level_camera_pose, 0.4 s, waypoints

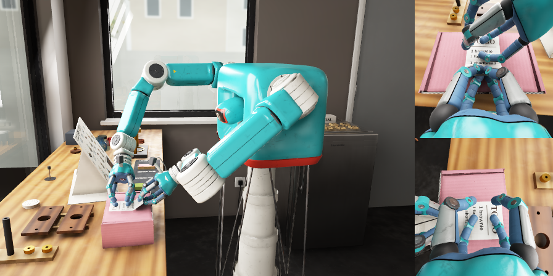R -271 467 1015, 10 71 -70, -78 50 39, 39, tips 0 -26 124, 26 0 123, 0 26 123, -26 0 123. L -209 472 1042, -81 57 -16, -53 -59 61, 0, tips 0 6 123, 7 0 123, 0 -7 123, -8 0 123. Base. Camera 571, 0 24 97, 100 -1 0
R432617504510571430422550539039t500500500i500500500m500500500r500500500 L448618510419557484447441561000t500500500i500500500m500500500r500500500 B500500500

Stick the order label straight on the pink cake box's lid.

R432618504510571430422550539040m500502500 Lt501491494i488500493m503509495r508504495
